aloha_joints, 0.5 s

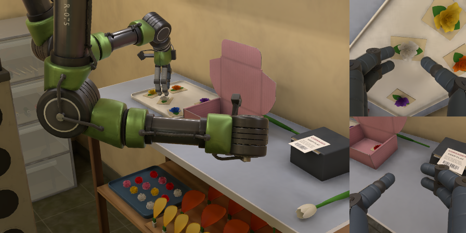R joints 41 -17 103 66 -109 -2, 427 -240 128, 81 43 -40, 50 -86 10, 37, tips 0 -27 145, 12 26 147, -12 26 147. L joints 7 9 84 -25 -61 -140, 570 318 50, 0 0 -100, 75 66 0, 37, tips 0 28 145, 12 -27 147, -12 -27 147. Torso joints 715. Base. Camera -326 -1044 651, 52 76 -40, 81 -58 -4
[0.116, 0.155, 1.474, -0.428, -1.067, -2.442, 0.29, 0.000, 0.028, 0.145, 0.012, -0.027, 0.147, -0.012, -0.027, 0.147, 0.722, -0.294, 1.791, 1.144, -1.903, -0.027, 0.29, 0.000, -0.027, 0.145, 0.012, 0.026, 0.147, -0.012, 0.026, 0.147, 0.715, 0.000, 0.000, 0.000]

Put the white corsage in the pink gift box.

[0.119, 0.162, 1.374, -0.451, -0.980, -2.398, 0.29, 0.000, 0.028, 0.145, 0.012, -0.027, 0.147, -0.012, -0.027, 0.147, 0.721, -0.294, 1.790, 1.144, -1.902, -0.027, 0.29, 0.000, -0.028, 0.145, 0.012, 0.026, 0.146, -0.012, 0.026, 0.146, 0.715, 0.000, 0.000, 0.000]
